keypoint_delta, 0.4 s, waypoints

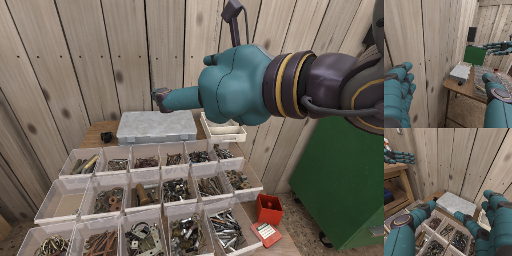R -18 168 419, -61 33 72, 74 -10 67, 140, tips 0 -52 237, 37 116 235, 0 116 235, -37 32 235. L -674 183 538, 85 7 53, 53 -8 -84, 202, tips 0 120 232, 37 -117 234, 0 -117 234, -37 -117 234. Camera 477, 3 55 83, 100 -5 0

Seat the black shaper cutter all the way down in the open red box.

R464477543514532471509607444t500510495r500499500 L500500500500500500500500500
